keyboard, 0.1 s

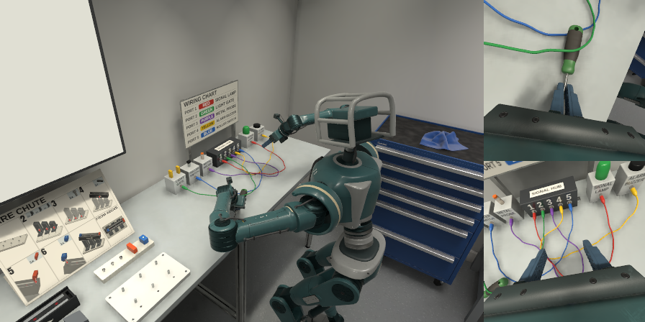R 141 743 1423, -54 74 40, 60 0 80, 70. L -22 893 1072, 21 81 55, 96 -8 -25, 5. Base. Camera 1774, 0 52 86, 100 0 0

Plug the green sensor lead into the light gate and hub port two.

L> a1 w1 i1 e3 j2 x5
